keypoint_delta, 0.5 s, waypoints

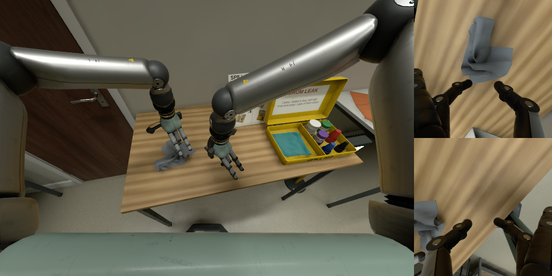R 45 522 288, 0 100 0, 77 0 -63, 39, tips 0 -30 145, 23 103 129, 0 28 146, -23 102 129. L -150 510 395, 1 100 -1, -59 1 81, 40, tips 0 30 145, 23 -103 129, 0 -28 147, -23 -100 131. Base. Head 0 52. Camera 642, 0 79 61, 100 0 0

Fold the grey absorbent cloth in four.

R469513529506500496495499504t500504499i500499500m500495499r500500501 L470526505506501490492501509t500493498i500502502m500509498r500500500 B500500500
